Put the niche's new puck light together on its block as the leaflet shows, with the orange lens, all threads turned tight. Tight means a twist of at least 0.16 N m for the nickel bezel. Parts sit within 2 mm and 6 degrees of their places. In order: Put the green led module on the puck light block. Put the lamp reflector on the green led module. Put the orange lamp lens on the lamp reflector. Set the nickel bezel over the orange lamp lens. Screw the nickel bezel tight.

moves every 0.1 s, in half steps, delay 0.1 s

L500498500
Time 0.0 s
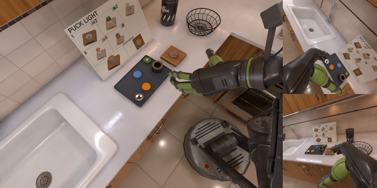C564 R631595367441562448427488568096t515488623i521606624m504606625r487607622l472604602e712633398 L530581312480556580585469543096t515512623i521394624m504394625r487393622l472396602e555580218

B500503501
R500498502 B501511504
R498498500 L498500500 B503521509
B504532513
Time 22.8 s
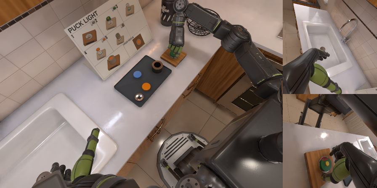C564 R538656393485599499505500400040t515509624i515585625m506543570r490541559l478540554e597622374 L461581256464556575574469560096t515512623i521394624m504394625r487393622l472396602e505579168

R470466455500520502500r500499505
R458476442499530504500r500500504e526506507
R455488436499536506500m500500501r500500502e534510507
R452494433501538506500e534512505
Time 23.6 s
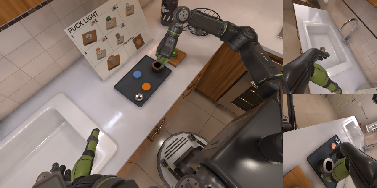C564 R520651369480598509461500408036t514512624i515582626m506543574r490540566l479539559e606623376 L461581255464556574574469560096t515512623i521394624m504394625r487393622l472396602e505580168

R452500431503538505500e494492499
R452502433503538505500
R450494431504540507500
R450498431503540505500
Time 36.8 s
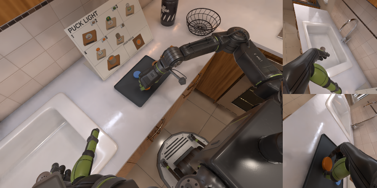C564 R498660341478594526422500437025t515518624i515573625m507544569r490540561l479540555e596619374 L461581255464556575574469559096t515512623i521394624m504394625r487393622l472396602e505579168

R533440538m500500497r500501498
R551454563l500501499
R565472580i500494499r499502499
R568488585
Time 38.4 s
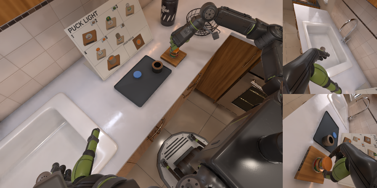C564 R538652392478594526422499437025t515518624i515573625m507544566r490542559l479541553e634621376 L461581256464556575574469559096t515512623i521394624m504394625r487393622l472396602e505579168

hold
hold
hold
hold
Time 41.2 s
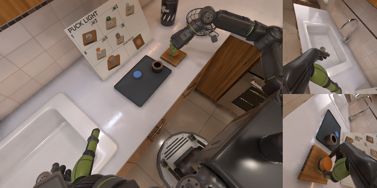C564 R538655392478594526422500437027t515517624i515573626m507544567r490542559l479541553e635623375 L461581255464556575574469559096t515512623i521394624m504394625r487393622l472396602e505579168

Rt500495500i500505500
Rt500491500i500510500m500500503r500499503l500499502
Rt500495500i500508500m500500505r500498503l500499504
Rm500500506r500498504
Rr500499503l501499504
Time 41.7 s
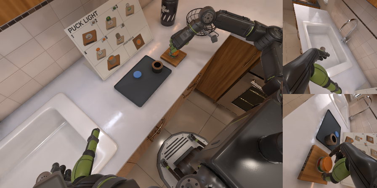C564 R538656392478594526422500437039t515509624i515583625m507544570r490540561l478540556e635623375 L461581256464556575574469560096t515512623i521394624m504394625r487393622l472396602e505579168

Rt500501500m500500503
Rr500500502
Rr500500502
hold
R500496500r500501501
R500490500
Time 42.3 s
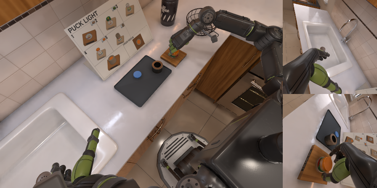C564 R537655392478594526422500437038t515510624i515583625m507544574r490540565l479539559e635623375 L461581256464556575574469560096t515512623i521394624m504394625r487393622l472396602e505579168

R500478500
R497466497498498498500t500494500i500506500
R480460482492496493500t500491500i500509500
R458464466487494488500
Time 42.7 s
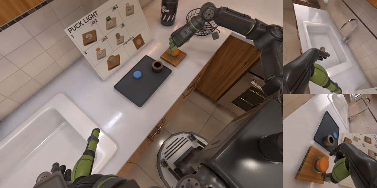C564 R537650391479594525423499437042t515508624i515586626m507544574r490540566l479539559e634622376 L461581256464556575574469560096t515512623i521394624m504394625r487393622l472396602e505579168

R438476452482492485500e422476507
R428488444480492484500e409478504
R428496442482492483500e403486499
R433502447484494485500e413492495
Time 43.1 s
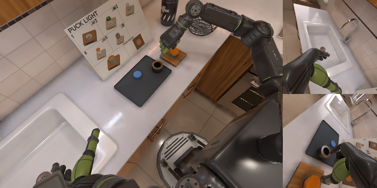C564 R522646378490599510427500432051t515501624i515592625m507544574r490540566l479539559e613617377 L461581255464556574574469560096t515512623i521394624m504394625r487393622l472396602e505580168

R447514456487494487500e426500492
R458520466487494488500e438504489
R477530480490496492500
R492526493495498497500
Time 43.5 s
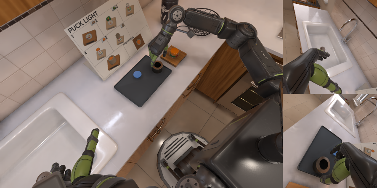C564 R513651371500600501429500429051t515501624i515592625m507544574r490540566l479539559e600618375 L461581255464556575574469560096t515512623i521394624m504394625r487393622l472396602e505580168

R502518500
R502506502500500500500
hold
R502498500
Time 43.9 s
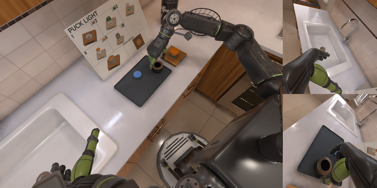C564 R513653371500600500430500429051t515501624i515592625m507544574r490540566l479539559e599619375 L461581256464556575574469560096t515512623i521394624m504394625r487393622l472396602e505580168

R502500500
R502508502
R502518502
R502522502
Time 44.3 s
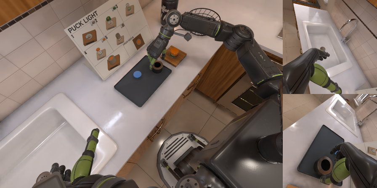C564 R513655371500600500430500429051t515501624i515592625m507544574r490540566l479539559e599620375 L461581255464556575574469559096t515512623i521394624m504394625r487393622l472396602e505580168

R502522502500502500500t500506500i500495500
R502520500
R502514500
R502506500t500505500i500495500
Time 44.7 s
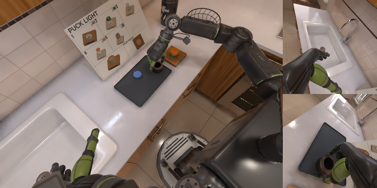C564 R513660371500600500429500430044t515506624i515588625m507544574r490540566l479539559e600622375 L461581255464556575574469559096t515512623i521394624m504394625r487393622l472396602e505580168

Rt500505500i500495500
Ri500495500
Rt500504500i500495500
Rt500499500i500495500
Rt501503500i501497500
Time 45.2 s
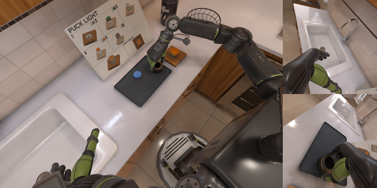C564 R513660371500600500429500430038t514510624i515583625m507544574r490540566l479539559e600623375 L461581255464556575574469559096t515512623i521394624m504394625r487393622l472396602e505580168

Rt501510499i501491499m500500498r500500498l500501498
Rt501518498i501486498m500500497r500500497l501500497
Rt501519498i501484498l501500497
Rt501519498i501482498m500500497r500500497l501500497
R504498501t501519498m500500497r500500497
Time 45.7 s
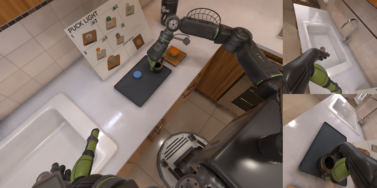C564 R513660371500600500429500430035t515512624i515581625m507544572r490540563l479539557e600623375 L461581255464556575574469559096t515512623i521394624m504394625r487393622l472396602e505580168

Rm500500497l500500498
Rm500500497r500500497l500500498
hold
Rm500500497r500501497l500501498
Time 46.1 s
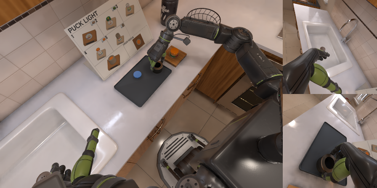C564 R513660371500600500429500430035t515512624i514581625m507544568r490540559l479539554e600623375 L461581255464556575574469559096t515512623i521394624m504394625r487393622l472396602e505580168

hold
R502488500m500500497l500501498
R502474500
R502458500500496500500m500501498r500501499l500501499
R504442501500490500500e491466496
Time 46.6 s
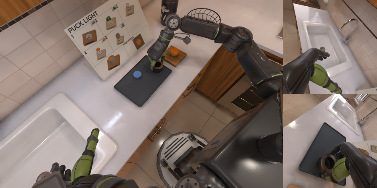C564 R513658371500600500429500430035t515512624i514581625m507544564r490541557l478540552e600622375 L461581256464556575574469560096t515512623i521394624m504394625r487393622l472396602e505580168

R514436509500486500500
R532434526500482502500r499501499l500501500
R552450542498480500500
R565466553498480500500
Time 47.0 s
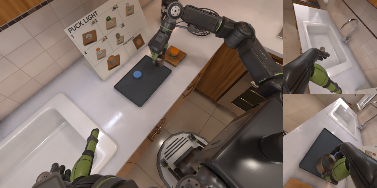C564 R516646373500600500436500423036t515512624i514581625m507545563r490542556l478541551e598615375 L461581255464556575574469559096t515512623i521394624m504394625r487393622l472396602e505579167

R568486557500482500500
R565496553500484500500
R555500545500486498500
R547504537500486498500
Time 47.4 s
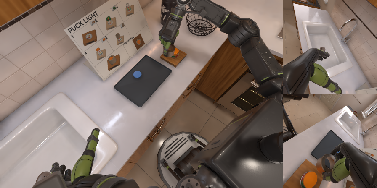C564 R529641385499600500447499415036t515512624i514581625m507545563r490542556l478542551e602614375 L461581256464556575574469559096t515512623i521394624m504394625r487393622l472396602e505579167

R535508527502490500500
R525516519502494500500e507500503
R514516509e503500503
hold
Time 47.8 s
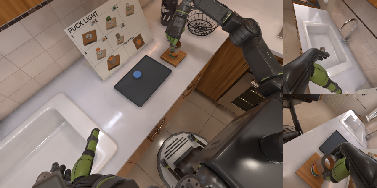C564 R537644392500600500454500411036t515512624i514581625m507545563r490542556l478542551e604614376 L461581256464556575574469560096t515512623i521394624m504394625r487393622l472396602e505579167

R502498500
R500498500500500500500
hold
hold
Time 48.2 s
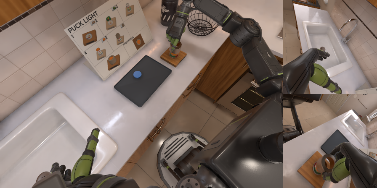C564 R537645392500600500454500411036t515512624i514581625m507545563r490542556l478542551e604615376 L461581256464556575574469560096t515512623i521394624m504394625r487393622l472396602e505579167

R502500500
R502504500
R500506500
R500506500t500519498r500501500
R500506500
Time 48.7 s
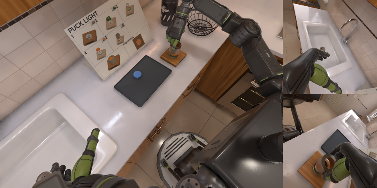C564 R537646392500600500454500411036t515512624i514581625m507545563r490542556l478542551e604615376 L461581256464556575574469560096t515512623i521394624m504394625r487393622l472396602e505579167

R502506502
R502506502
R502508500
R502510500
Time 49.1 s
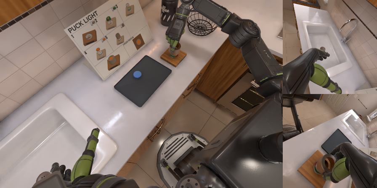C564 R537648393500600500454500411035t514512624i514581625m507545563r490543556l478542551e604616376 L461581256464556575574469560096t515512623i521394624m504394625r487393622l472396602e505579167

R502508500
R502508500
R502510500
R502510500
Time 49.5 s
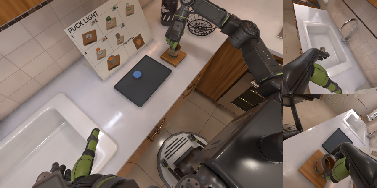C564 R537650393500600500454500411035t514512624i514581625m507545563r490543556l478542551e604617376 L461581256464556575574469560096t515512623i521394624m504394625r487393622l472396602e505579167

R502508500
R500508500
R500508500
R502508498
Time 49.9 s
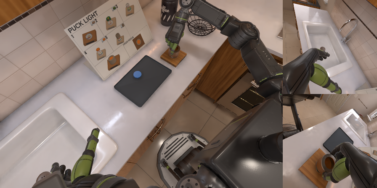C564 R537652393500600500454500411035t514512624i514581625m507545563r490543556l478542551e605619376 L461581256464556575574469560096t515512623i521394624m504394625r487393622l472396602e505579167

R502510498
R502510500
R502498500
hold
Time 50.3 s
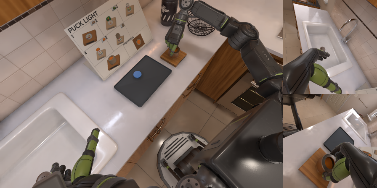C564 R537654392500600500454500411035t514512624i514581625m507545563r490543556l478542551e605620376 L461581255464556575574469559096t515512623i521394624m504394625r487393622l472396602e505579167

hold
hold
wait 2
R502496500
R502482500
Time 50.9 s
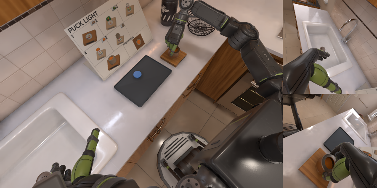C564 R537654392500600500454500411035t514512624i514581625m507545563r490543556l478542551e605620376 L461581256464556575574469559096t515512623i521394624m504394625r487393622l472396602e505579167

R502466500
R502460500t502518497i502481497
R502464500
R502480500
